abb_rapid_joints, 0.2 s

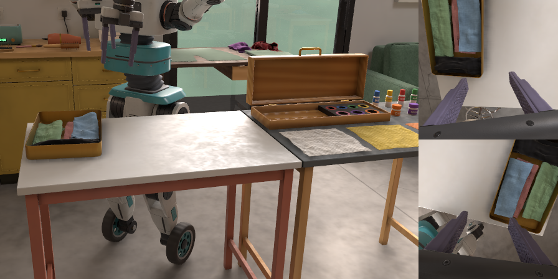R joints 130 4 -103 94 -50 75 31, 355 69 312, 1 9 -100, 76 -64 -5, 80. L joints 125 49 -112 95 113 -86 -89, 493 252 302, 10 -10 -99, -75 64 -14, 80. Torso joints 386. Base. Camera 1747 1252 618, -83 -43 -35, -47 88 3
T_ROB_R: MoveAbsJ [130.2,4.3,-103.1,93.7,-49.9,75.3,31.3], vmax, fine, tool0;
T_ROB_R: g_MoveTo 79.9;
T_ROB_L: MoveAbsJ [125.2,49.1,-111.9,94.5,113.1,-85.8,-88.6], vmax, fine, tool0;
T_ROB_L: g_MoveTo 80.0;
Set_torso [385.9];
Set_base [0.0,0.0,0.0];

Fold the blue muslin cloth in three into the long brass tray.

Stop;
